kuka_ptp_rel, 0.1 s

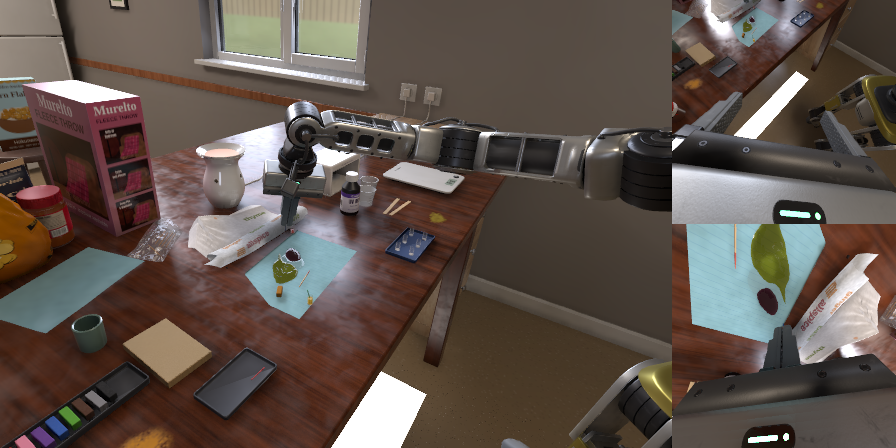R joints 68 60 -55 64 -120 93 -90, 514 -541 80, 11 -23 -97, 99 -2 11, 0. L joints 65 39 -36 101 -68 91 -47, 418 88 250, -12 -78 -62, -96 25 -12, 110. Torso joints 437. Camera 601 158 447, -23 -85 -47, -97 23 6

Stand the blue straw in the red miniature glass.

R: PTP_REL {A1 -0.36, A2 0.89, A3 -1.19, A4 0.50, A5 -2.01, A6 -1.11, A7 -2.02}
R: GRIP(0.9)
L: PTP_REL {A1 0.02, A2 -0.01, A3 -0.01, A4 0.04, A5 -0.01, A6 -0.01, A7 0.05}
